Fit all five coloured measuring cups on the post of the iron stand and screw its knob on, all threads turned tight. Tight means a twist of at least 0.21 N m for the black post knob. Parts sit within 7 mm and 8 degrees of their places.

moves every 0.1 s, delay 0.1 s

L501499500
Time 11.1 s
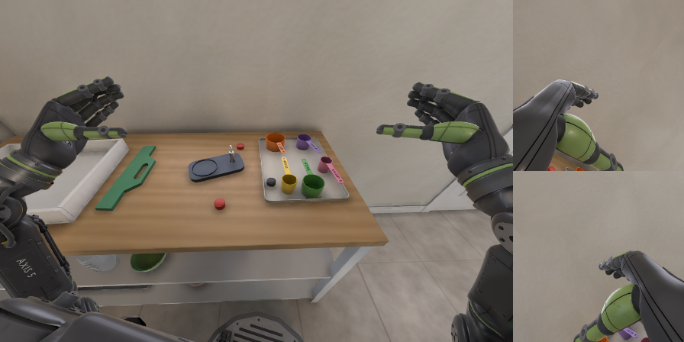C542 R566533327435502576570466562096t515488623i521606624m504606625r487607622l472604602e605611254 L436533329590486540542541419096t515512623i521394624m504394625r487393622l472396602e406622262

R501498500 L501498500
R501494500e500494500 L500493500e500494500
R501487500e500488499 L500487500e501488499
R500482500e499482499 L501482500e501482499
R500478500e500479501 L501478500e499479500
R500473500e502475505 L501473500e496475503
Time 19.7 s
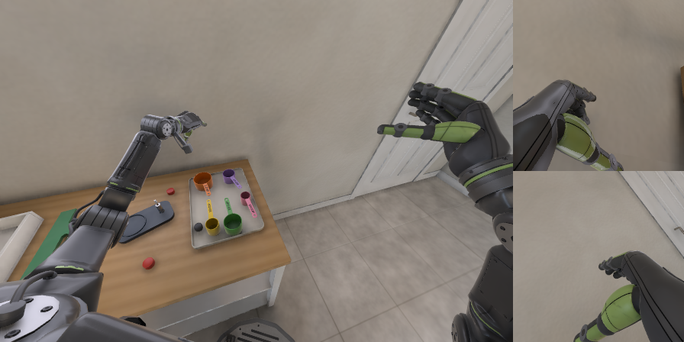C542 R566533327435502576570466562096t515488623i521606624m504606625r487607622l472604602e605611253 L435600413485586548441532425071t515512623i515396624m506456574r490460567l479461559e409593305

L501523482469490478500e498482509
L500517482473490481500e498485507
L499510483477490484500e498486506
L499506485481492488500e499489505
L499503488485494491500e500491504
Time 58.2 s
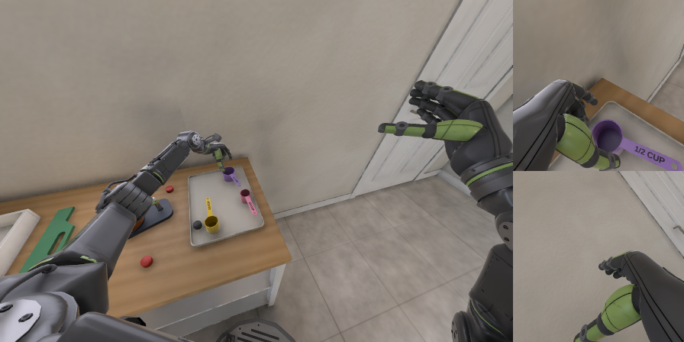C542 R566533327435502576570466562096t515488623i521606624m504606625r487607622l472604602e605610254 L464631408537593493482500402056t515502624i515404625m506456574r490460566l479461560e424590314

Le516512499
L500498499e517511499
L499498499e518510499
Le517508500
hold
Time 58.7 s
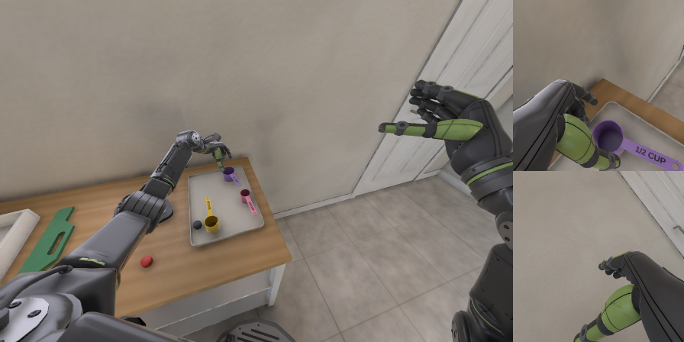C542 R566533327435502576570466562096t515488623i521606624m504606625r487607622l472604602e605610254 L464631409537593493482500402056t515502624i515404625m506456574r490460566l479461560e432596314

hold
hold
L499505499t500498500i500503500
L499513498t500493501i500508501m500500499r500500499l500500499
L500520498500499500500t500497500i500503500m500501500r500501500
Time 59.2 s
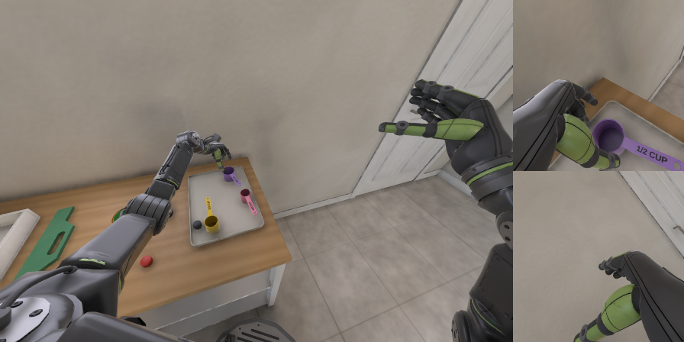C542 R566532327435502576570466562096t515488623i521606624m504606625r487607622l472604602e605610254 L464634408537593493482500402053t515500625i515408625m506456574r490460566l479461560e433597313

L500520499t500492501i500508501m500500498r500500499
L500519499t501500500i500501500m500500501r500500501
L501515498t500502500i500498500l501500501
L501508498t500504499m500500501
hold
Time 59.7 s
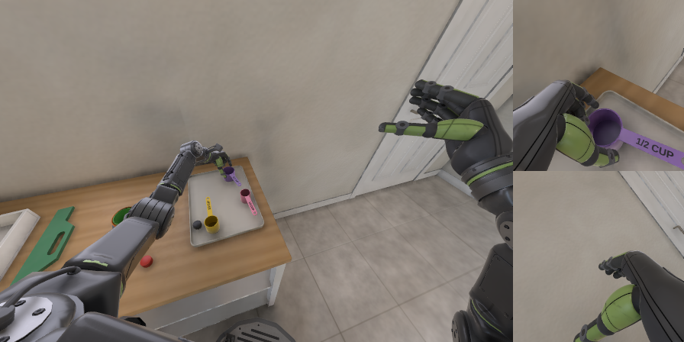C542 R566532327435502576570466562096t515488623i521606624m504606625r487607622l472604602e605610254 L464643408537593493482500402050t515498625i515409626m506457574r490460566l479461560e434599313

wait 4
L499499499
hold
hold
hold
Lt500494500i500503500
hold
Li500503500
Lt500495500i500503500
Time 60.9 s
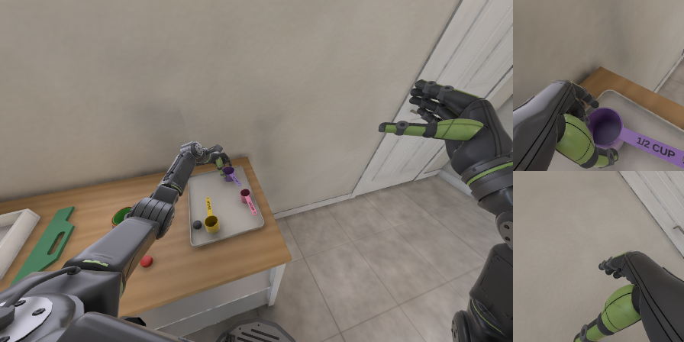C542 R566532327435502576570466562096t515488623i521606624m504606625r487607622l472604602e605610254 L464643408537593493482500402043t515493624i515412626m506457574r490460566l479461560e434599313

Lt500495500i500503500
Li500503500
Lt500496500i500503500
Lt500496500i500503500
Lt500501500i500499500
Lt500496500i500505500m500500499r500500499l500500499
Lt501490499i501511499m500500497r500500497l500500497
Lt501486499i501514499
L500492499m500500497r500500497l501500497
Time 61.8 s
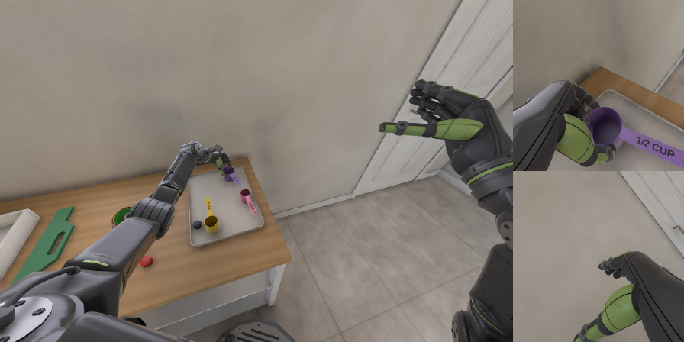C542 R566532327435502576570466562096t515488623i521606624m504606625r487607622l472604602e605610254 L464643408537593493482500402036t515488624i515416625m506456572r490460564l479461557e434599313

L500480499t501484498i501514499m500500497r500500497l501499497
L499466499m500500497r500500497
L499455498m500500497r500500497l500500498
L494453494500497500500i501515499m500500497r500500497l500500498
L484461486500492500500
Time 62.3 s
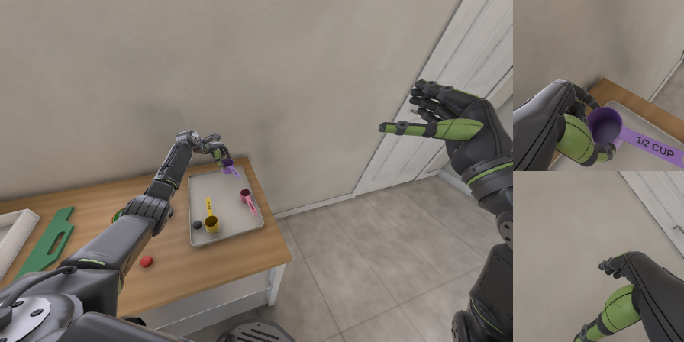C542 R566532327434502576570466562096t515488623i521606624m504606625r487607622l472604602e604610254 L462623407537593495486500401035t515487624i515416625m506456567r490460559l479461554e430596313

L471475475500485500500m500500497r500499497l500499498
L458487465500479500500
L451494460499475499500
L449496458499473499500m500499498r499499499l500499499
L449496459500473499500
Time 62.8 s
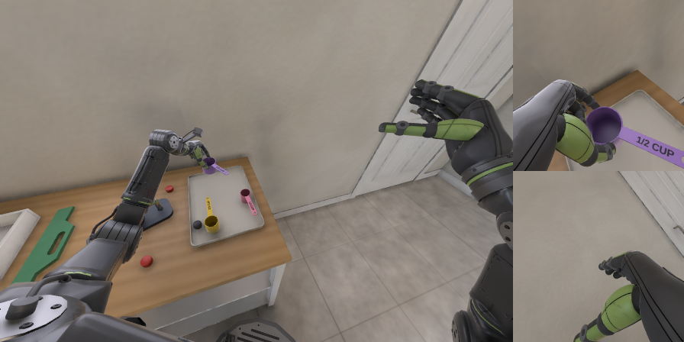C542 R566532327434502575570466562096t515488623i521606624m504606625r487607622l472604602e605610254 L442618391537593509523500403035t515487624i515416625m506456564r490459557l479459552e412607296

L450496459500473500500e477514461
L450497459499473500500r500499499l500499499
L450498459499473500500
L449499459499473500500
L449500459499472500500
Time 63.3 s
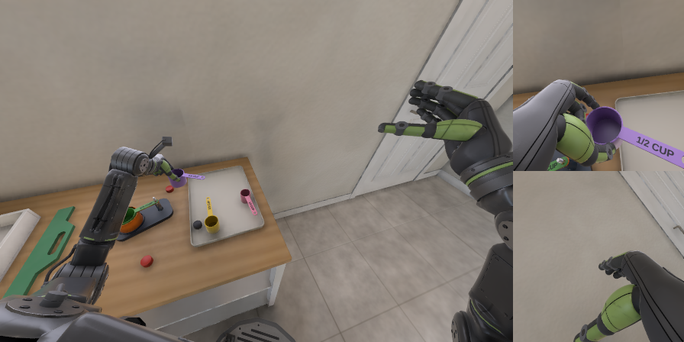C542 R566533327434502576570466562096t515488623i521606624m504606625r487607622l472604602e605610254 L415617370528592526567500426036t515487624i515416625m506455563r490458556l478458551e402613275

L449501459500472500500
L450502459500473500500
L450502459499473500500
L450501459499472500500
L455503464499475500500
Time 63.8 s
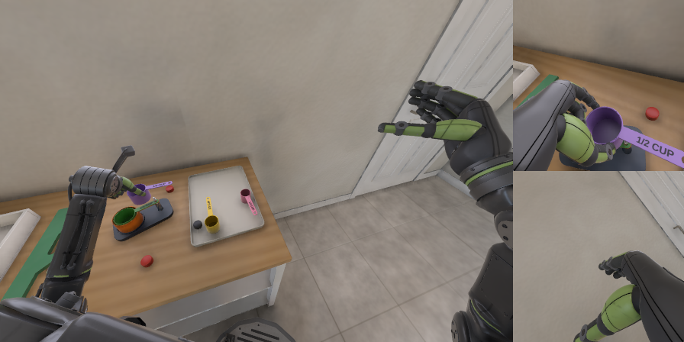C542 R566533327434502576570466562096t515488623i521606624m504606625r487607622l472604602e605610254 L387617349512592537595500468036t515487624i515416625m506455563r490458556l478458551e401618260

L465507472499481500500e501503484
L478511482499487500500e502503487
L490514491
L498512497
L501506499
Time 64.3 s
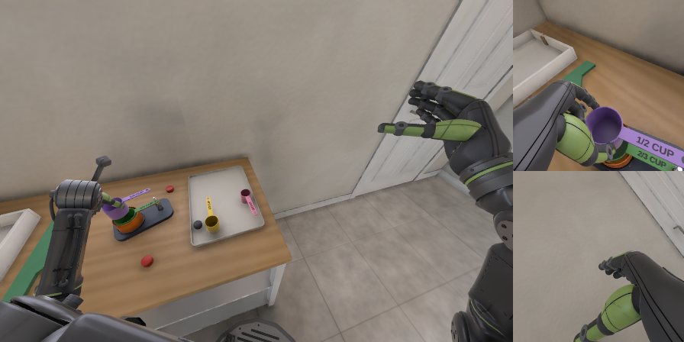C542 R566533327434502576570466562096t515488623i521606624m504606625r487607622l472604602e605610254 L377623341505592538599500488036t515487624i515416625m506455563r490458556l478458551e402620254

L501501499
hold
hold
L504500499502499500500
L506503500504499500500
L505508500
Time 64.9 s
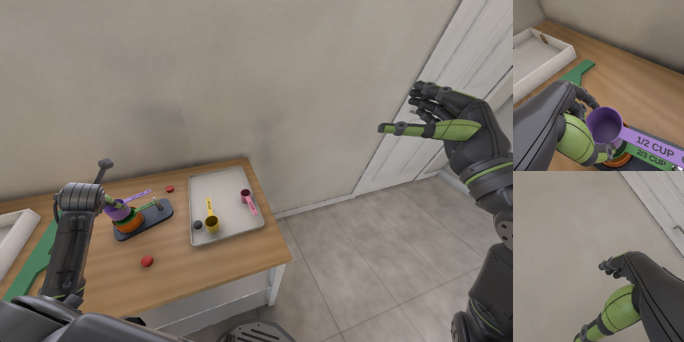C542 R566533327435502576570466562096t515488623i521606624m504606625r487607622l472604602e605610254 L378624341505591541599500488036t515487624i515416625m506455563r490458556l478458551e404621253

L502511499
L501510499
L500508499
L500508499
L501508499
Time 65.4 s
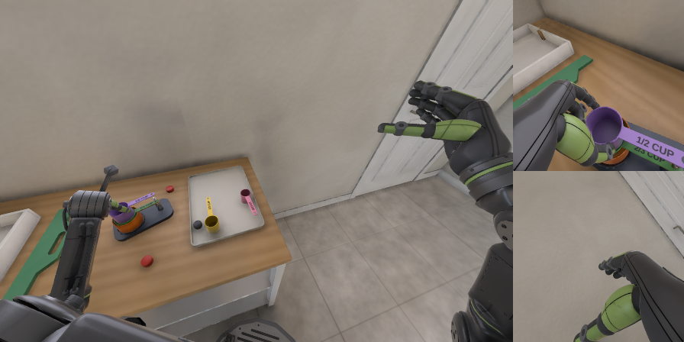C542 R566533327435502576570466562096t515488623i521606624m504606625r487607622l472604602e605610254 L378631341505591541599500488036t515487624i515416625m506455563r490458556l478458551e406623250

L501504499
hold
hold
L500499499
L500501498501500500500
L500504498
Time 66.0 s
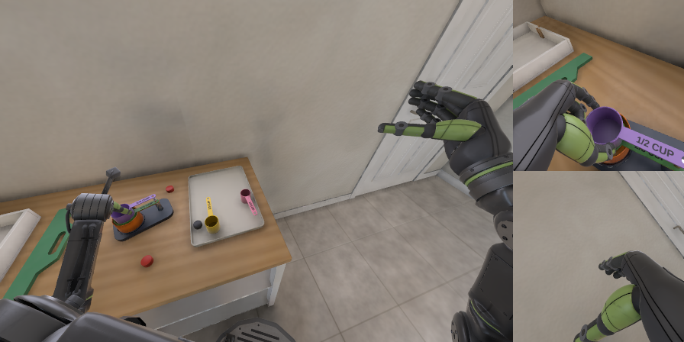C542 R566533327435502576570466562096t515488623i521606624m504606625r487607622l472604602e605610254 L378632341505591542599500488036t515487624i515416625m506455563r490458556l478458551e407623249

L501506499
L501509500
L501511499e501501496
L501507499
hold
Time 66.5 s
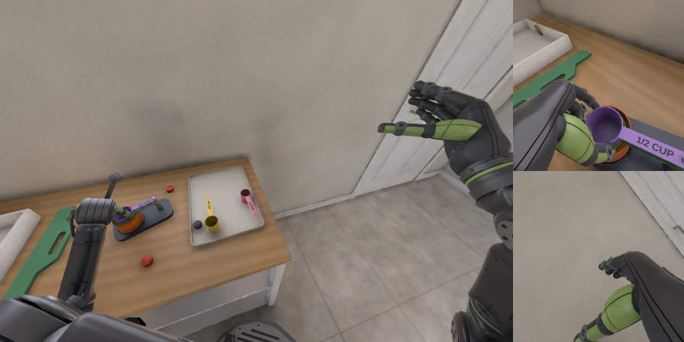C542 R566533327435502576570466562096t515488623i521606624m504606625r487607622l472604602e605610255 L378637341505591542599500488036t515487624i515416625m506455563r490458556l478458551e408624247

hold
hold
L500499499t501493500i501508500
Lt500501500i500501500
Lt500502500i500498500
Lt500504500i500496500
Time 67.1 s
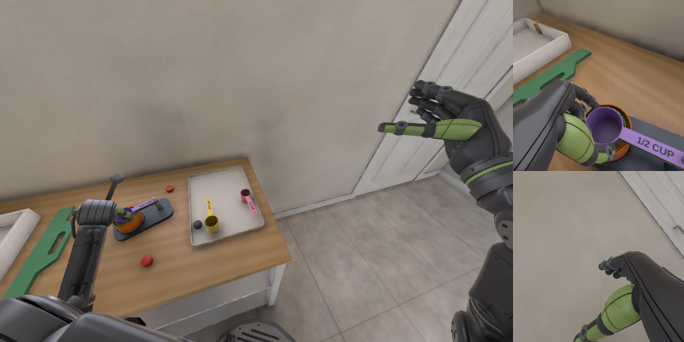C542 R566533327435502576570466562096t515488623i521606624m504606625r487607622l472604602e605610255 L378637341505591542599500488039t515489624i515414626m506455563r490458556l478458551e408624247

Lt500509500i500491500m500501503r500501502l500501501
Lt500509500i500493500m500500506r500503503l501502505
Lt500506500i500497500m500500506r500501506l500502504
Li500501500m500500506r500501504l501502506
L501493499m500501505r500500503
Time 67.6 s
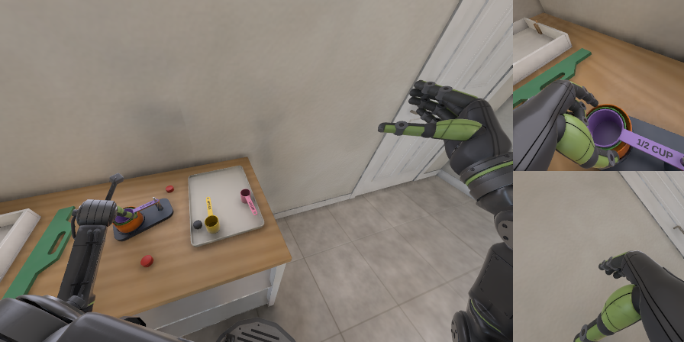C542 R566533327435502576570466562096t515488623i521606624m504606625r487607622l472604602e605610255 L378637341505591542599500488051t515498624i515408626m506456570r490460562l478461556e408624247

L501483499m500501504r500500502l501501504
L509477499500501500500m500500503r500500502
L525477499500503500500r500500502
L542482498501505500500r500500502e504502505
L555489497502507499500r500500502e509505502
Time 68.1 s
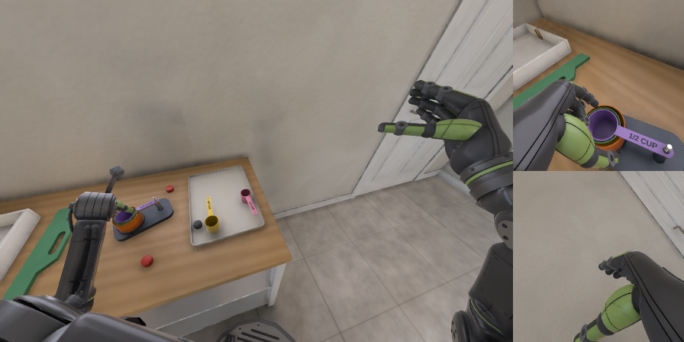C542 R566533327435502576570466562096t515488623i521606624m504606625r487607622l472604602e605610255 L391627341507590543599501483050t515498624i515409626m506456574r490460565l479461559e408624250

L561494497502508499500e514508502
L563495497502509499500e516509506
L564496497501509499500e517508509
L563498497501509499500e518508510
L563499498502509499500e521508511
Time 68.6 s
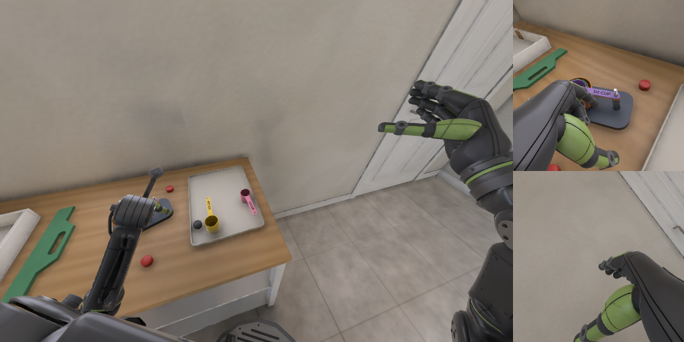C542 R566533327435502576570466562096t515488623i521606624m504606625r487607622l472604602e605610255 L422625340514589543595500469050t515498624i515409626m506456574r490460566l479461559e416628253

L563500498502509499500e523509513
L561501497501509498500e525508513
L559502497501508498500e527507512
L547506498501506499500e522505505
L528513498501504499500e511503495
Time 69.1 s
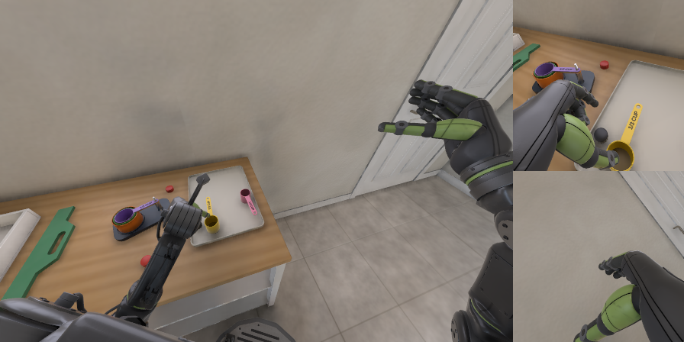C542 R566533327435502576571466562096t515488623i521606624m504606625r487607622l472604602e604610255 L453627339521588543590500456050t515498624i515409626m506456574r490460566l479461559e429632259

L512514499
L503508499
L500501499500501500500
hold
hold
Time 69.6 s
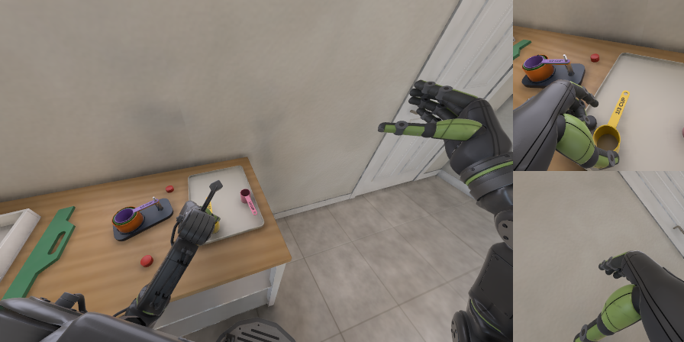C542 R566533327435502576570466562096t515488623i521606624m504606625r487607622l472604602e604610255 L457631339522588543589500454050t515498624i515409626m506456574r490460566l479461559e430633257

L501506499500499500500t500495500i500504500
L503514499
L503520499t500499500i499500500
L501521499t500496500i500504500m500500499
L500519499t500501500i500499500m500501500
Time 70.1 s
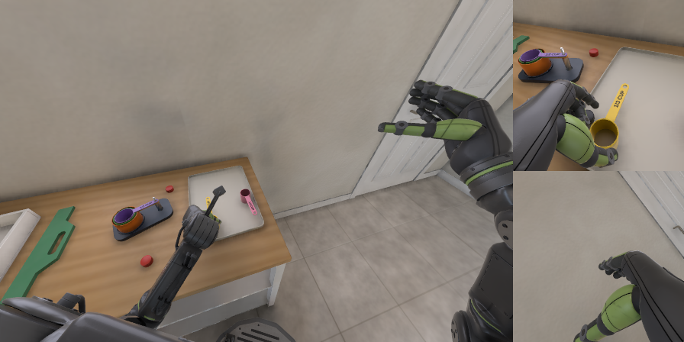C542 R566533327435502576570466562096t515488623i521606624m504606625r487607622l472604602e604610255 L458639339522588543589500454045t515494625i515411626m506456574r490460566l479461559e430633252

L499516499t500494500i500505500m500500499
L499509499t501500500i500500499m500500501
Lt500495500i500506500m500500499r500500499
Lt500502500i500499500m500500501r500500501
Li500498500
Lt500497500i500505500r500500501
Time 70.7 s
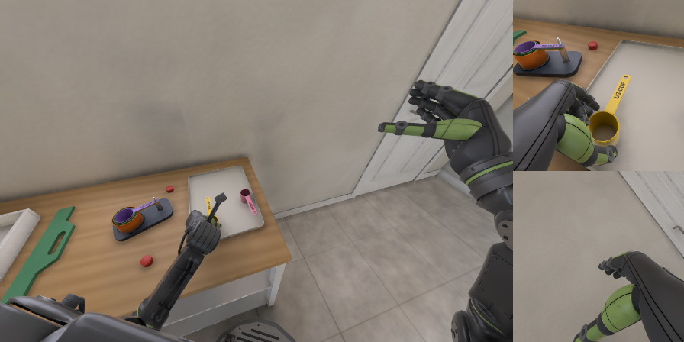C542 R566533327435502576570466562096t515488623i521606624m504606625r487607622l472604602e604610255 L458643339522588543589500455041t515492625i515415625m506457574r490460566l479461559e429633249

Lt500496500i500505500
Li500505500
Lt500496500i500505500
Li500505500
Lt500497500i500505500
Lt500501500i500501500
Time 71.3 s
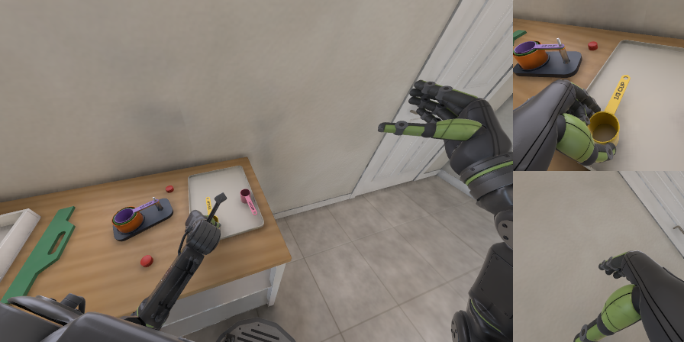C542 R566533327435502576570466562096t515488623i521606624m504606625r487607622l472604602e604610255 L458643339522588543589500454032t515487625i515423626m506457575r490460566l479461559e429633249

Lt501495499i501506499m500500499r500500499
Lt500489498i501511498m500500497r500500497l500499498
Lt501485498i502514498l501500497
L500497500i501513498m500500497r500500497l501500497e498499503
L500487500t501484498i502515497m500500497r500500497l501499497e500499509
L499474499m500500497r500500497l500500497e504500515
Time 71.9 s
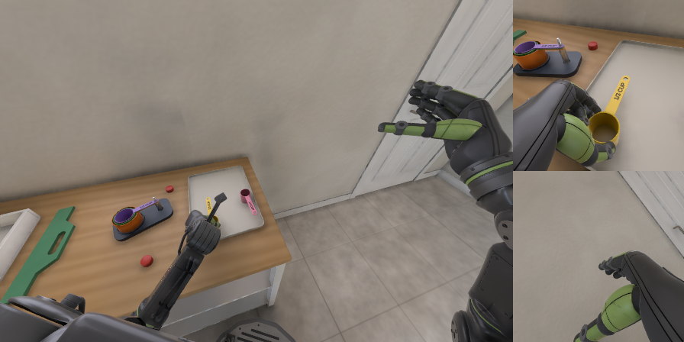C542 R566533327434502576570466562096t515488623i521606624m504606625r487607622l472604602e604610255 L458643339522588543589500455030t515485624i515425625m506456571r490460563l479461556e429633251

L499460499m500500497r500500497l500500498
L497452500i501514498m500500497r500500497l500500498e521502526
L486457504500505500500e510499522
L471469510500511500500m500500497r500499498l500499498e485494515
L454483516500518500500
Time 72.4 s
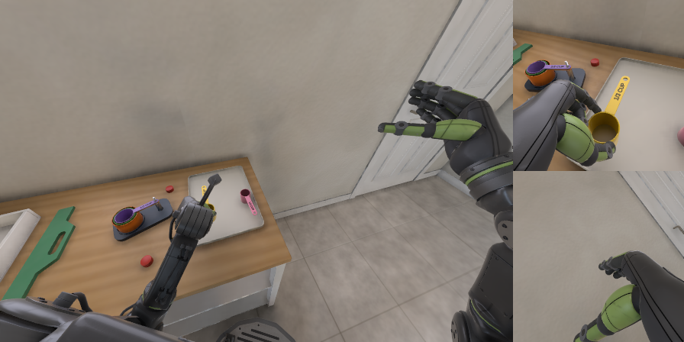C542 R566533327435502576571466562096t515488623i521606624m504606625r487607622l472604602e604610254 L454622340524588542587500450030t515485624i515424625m506456567r490460559l479460553e431632262

L441492520500522500500t501485498i501515497m500500497r500499498e446484490
L436495521500524500500e440477485
L436495522501525500500m500499498r499499499l500499499e446474488
L437496519501525500500
L437497514501526500500
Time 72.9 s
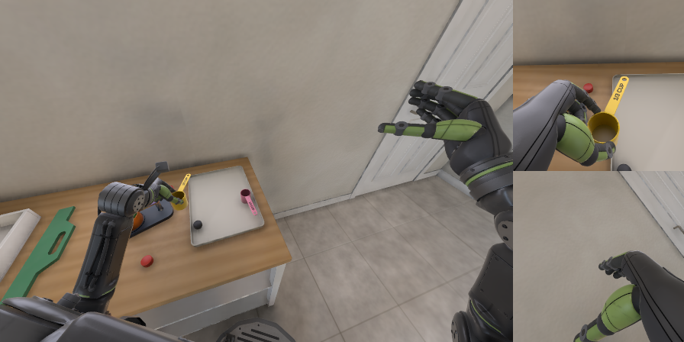C542 R567533327434502576570466562096t515488623i521606624m504606625r487607622l472604602e605610255 L424618351539588527559499419030t515485624i514425625m506456563r490459557l478459551e404621257

L436497502501527500500r500498499l500499500
L436498489501529500500e472475496
L438498482500531500500e476475503
L441499481501530500500
L451501484501525500500
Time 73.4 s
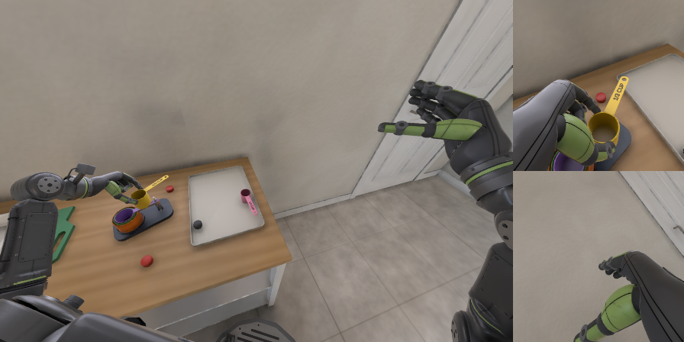C542 R567532327434502576570466562096t515488623i521606624m504606625r487607622l472604602e605610255 L387617346549587501504499400030t515485624i514425625m506455563r490457556l478458551e389606258

L465505488501519500500
L482510493500511500500
L495513497
L500509499
L501503499500500501500
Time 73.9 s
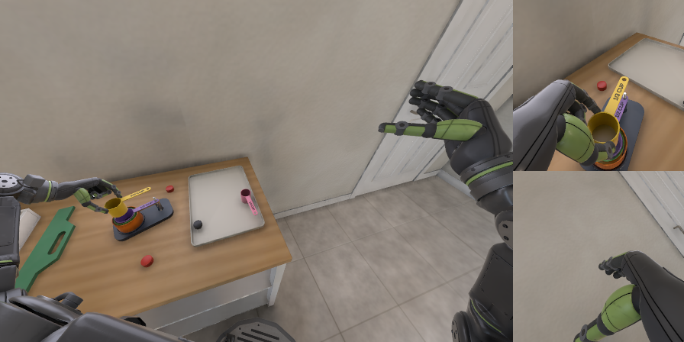C542 R567533327434502576570466562096t515488623i521606624m504606625r487607622l472604602e605610254 L377622343549587493486500401030t515485624i514425625m506455563r490457556l478458551e386601261

hold
hold
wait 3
L502499499t499485498
hold
hold
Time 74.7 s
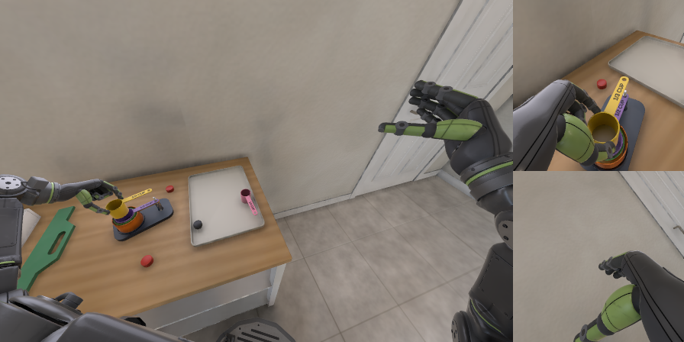C542 R567533327435502576570466562096t515488623i521606624m504606625r487607622l472604602e605610254 L377623343549587493486499401030t515485624i514425625m506455563r490457556l478458551e386601261

hold
Lt501485498l501501501
hold
hold
Ll501501501
hold
Lt502485498
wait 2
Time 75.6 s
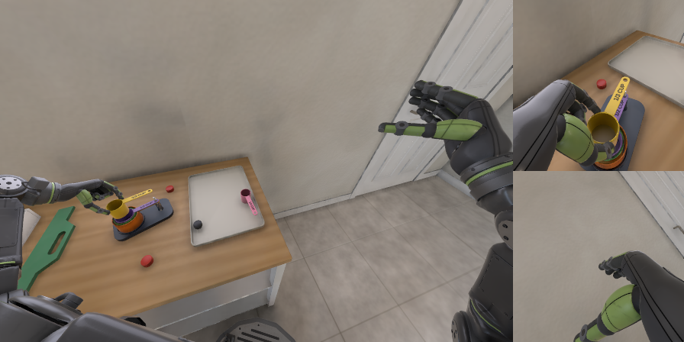C542 R567533327435502576570466562096t515488623i521606624m504606625r487607622l472604602e605610254 L377623343549587493486499401030t514485624i514425625m506455563r490457556l479460552e386601261

hold
L501500499500501497500
L501503500500501495500
L500507500500501496500
L501510499
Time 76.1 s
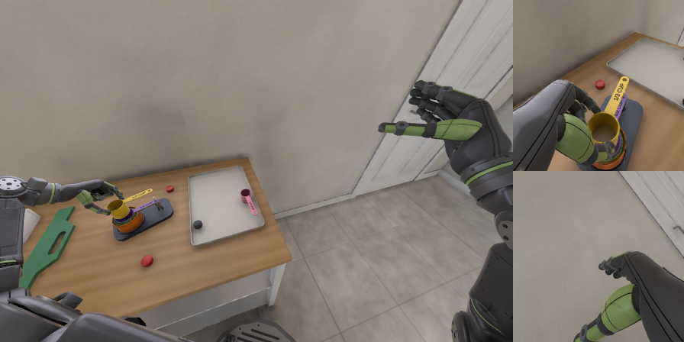C542 R567533327435502576570466562096t515488623i521606624m504606625r487607622l472604602e605610254 L378624343552585492485500401030t515485624i514425625m506455563r490457556l479460552e386601262

L501511499
L501510498
L501509499
L501508499
L500504499
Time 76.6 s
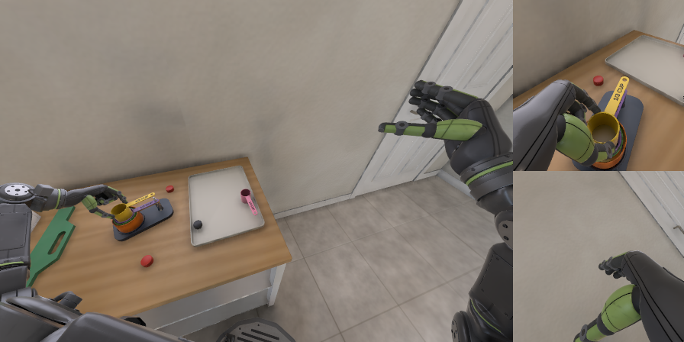C542 R567533327435502576570466562096t515488623i521606624m504606625r487607622l472604602e605610254 L378630343553584492484500401030t515485624i514425625m506455563r490457556l479460552e387603262

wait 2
L501498499
hold
L501499499
L501501499
L501504499
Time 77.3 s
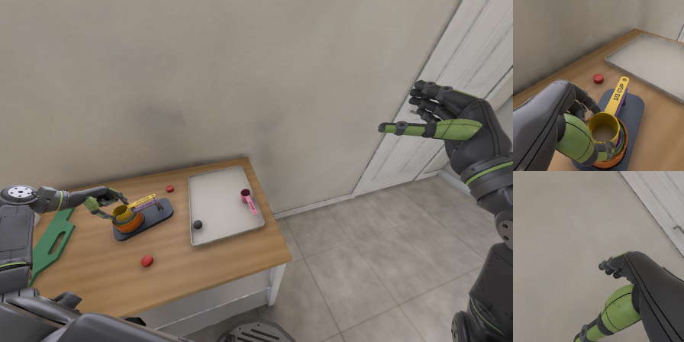C542 R567533327435502576570466562096t515488623i521606624m504606625r487607622l472604602e605610254 L378631343553585492484500401030t515485624i514425625m506455563r490457556l479460552e388603262

L501506499
L501508499
L501509499
L501505499500500501500
hold
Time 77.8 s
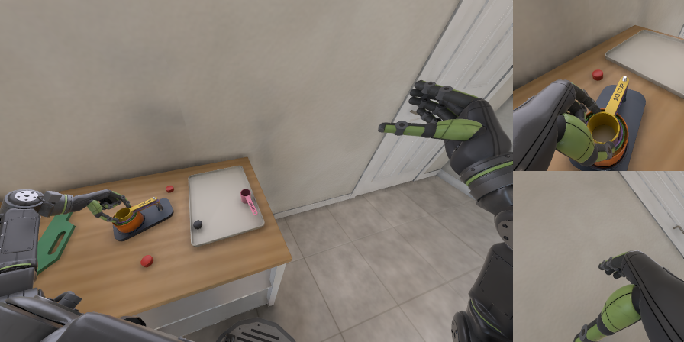C542 R567533327435502576570466562096t515488623i521606624m504606625r487607622l472604602e605610254 L378636343553585492484500401030t515485624i514425625m506455563r490457556l479460552e389605262

hold
Lt501489499i502511498l500501501
Lt500496500i500504500
Lt500501500i500499500l500499500
Lt500503500i500497500l500499500
Lt500505500i500495500
